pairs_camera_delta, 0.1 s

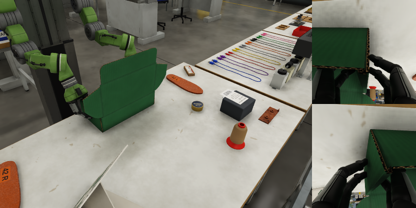R -297 55 953, 39 87 29, 65 -48 58, 3, tips 18 4 145, 18 23 144, -18 21 145, -18 2 144. L -78 -69 1133, 27 94 20, 75 -33 58, 40, tips 18 18 146, 18 -38 147, -18 -29 147, -18 18 147. Base. Camera 663, 3 -80 -60

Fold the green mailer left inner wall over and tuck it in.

R: position x=+0 y=+1 z=+1 rotation rx=+0.2 ry=+0.0 rz=+0.0 grip=-3 thumb thumb_x=+0 thumb_y=+24 thumb_z=-17 index index_x=+0 index_y=-42 index_z=-27 middle middle_x=+0 middle_y=-44 middle_z=-26 ring ring_x=+0 ring_y=+36 ring_z=-30 | L: position x=+3 y=-2 z=+1 rotation rx=-0.2 ry=+0.1 rz=-0.1 grip=-5 thumb thumb_x=+0 thumb_y=-4 thumb_z=+0 index index_x=+0 index_y=+1 index_z=+0 middle middle_x=+0 middle_y=+0 middle_z=+0 ring ring_x=+0 ring_y=-5 ring_z=+0 | base forward=+0 left=+0 turn_left=+0.0
